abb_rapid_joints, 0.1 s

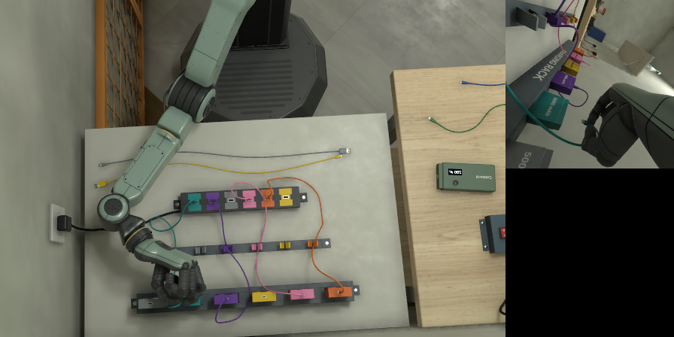R joints 32 50 58 87 -73 -146, 868 -210 1004, 99 9 -13, -6 97 25, 0, tips 22 47 128, 26 64 131, 8 54 76, -14 52 67. Torso joints 467. Base. Camera 818 -55 2269, -20 1 -98, 5 100 0
MoveAbsJ [31.8,50.3,57.7,87.3,-73.0,-146.1], vmax, fine, tool0;
g_MoveTo 0.0;
Set_thumb [21.9,46.9,128.0];
Set_index [25.7,64.1,130.7];
Set_middle [8.0,53.8,75.6];
Set_ring [-13.9,52.2,67.1];
Set_torso [467.3];
Set_base [0.0,0.0,0.0];

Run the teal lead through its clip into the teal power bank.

MoveAbsJ [31.6,50.9,50.8,93.7,-75.1,-160.2], vmax, fine, tool0;
Set_thumb [23.9,55.2,124.4];
Set_index [26.8,55.1,126.1];
Set_middle [8.0,53.5,76.0];
Set_ring [-13.8,52.2,67.2];
